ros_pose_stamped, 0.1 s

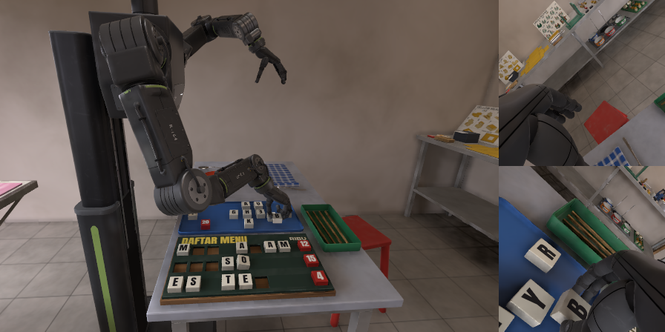R 435 -28 41, 0 0 -100, 100 -4 0, 26, tips 13 18 105, 20 57 106, 5 57 106, -8 34 54, -18 33 49. L 429 203 470, 0 0 -100, -100 0 0, 81, tips 13 10 103, 18 -89 104, 3 -90 105, -11 -90 102, -24 -88 86. Base. Camera 241 -796 482, 11 94 -32, 99 -11 3
right_pose: {position: {x: 0.4347, y: -0.0285, z: 0.0406}, orientation: {x: -0.720, y: -0.694, z: -0.002, w: 0.000}}
right_gripper: {position: 0.0260}
right_thumb: {thumb_x: 0.0129, thumb_y: 0.0183, thumb_z: 0.1046}
right_index: {index_x: 0.0200, index_y: 0.0569, index_z: 0.1055}
right_middle: {middle_x: 0.0053, middle_y: 0.0567, middle_z: 0.1057}
right_ring: {ring_x: -0.0080, ring_y: 0.0341, ring_z: 0.0545}
right_little: {little_x: -0.0180, little_y: 0.0331, little_z: 0.0490}
left_pose: {position: {x: 0.4293, y: 0.2030, z: 0.4699}, orientation: {x: 0.707, y: -0.707, z: -0.001, w: 0.001}}
left_gripper: {position: 0.0806}
left_thumb: {thumb_x: 0.0126, thumb_y: 0.0104, thumb_z: 0.1033}
left_index: {index_x: 0.0177, index_y: -0.0891, index_z: 0.1042}
left_middle: {middle_x: 0.0033, middle_y: -0.0896, middle_z: 0.1052}
left_ring: {ring_x: -0.0105, ring_y: -0.0901, ring_z: 0.1021}
left_little: {little_x: -0.0237, little_y: -0.0879, little_z: 0.0857}
base: {forward: 0.0000, left: 0.0000, turn_left: 0.000}

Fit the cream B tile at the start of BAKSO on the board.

right_pose: {position: {x: 0.4055, y: -0.0489, z: 0.0546}, orientation: {x: -0.720, y: -0.694, z: -0.001, w: 0.000}}
right_gripper: {position: 0.0102}
right_thumb: {thumb_x: 0.0136, thumb_y: 0.0344, thumb_z: 0.1005}
right_index: {index_x: 0.0190, index_y: 0.0489, index_z: 0.1035}
right_middle: {middle_x: 0.0053, middle_y: 0.0487, middle_z: 0.1028}
right_ring: {ring_x: -0.0080, ring_y: 0.0341, ring_z: 0.0521}
right_little: {little_x: -0.0169, little_y: 0.0329, little_z: 0.0471}
left_pose: {position: {x: 0.4292, y: 0.2031, z: 0.4700}, orientation: {x: 0.707, y: -0.707, z: -0.001, w: 0.000}}
